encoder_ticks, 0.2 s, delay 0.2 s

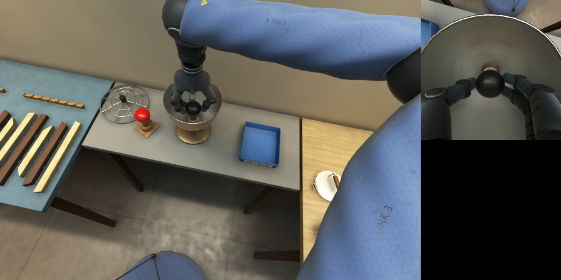R joints 117 19 -110 102 -74 23 71, 742 -2 155, 0 0 -100, -18 98 0, 48, tips 0 -39 176, 15 32 178, -15 32 178. Torso joints 538. Base. Camera 289 -118 779, 47 4 -88, 19 -98 6
3383,2267,793,3205,1204,2306,2852,48,0,-39,176,15,32,178,-15,32,178,538,0,0,2048

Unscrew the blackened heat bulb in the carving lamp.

3420,2255,736,3210,1260,2334,2358,33,0,-22,172,15,16,174,-15,17,175,539,0,0,2048
